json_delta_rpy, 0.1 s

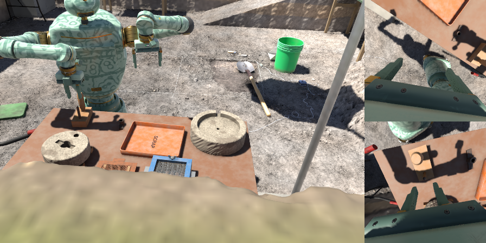R 491 -72 166, 0 0 -100, 26 97 0, 40. L 419 286 262, 0 0 -100, 0 -100 0, 110. Base. Camera 1723 150 863, -79 19 -59, 22 97 2

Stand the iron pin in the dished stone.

{"right": {"position": {"x": -1.1, "y": 0.6, "z": -6.4}, "rotation": {"roll": -0.2, "pitch": -0.1, "yaw": 0.0}}}
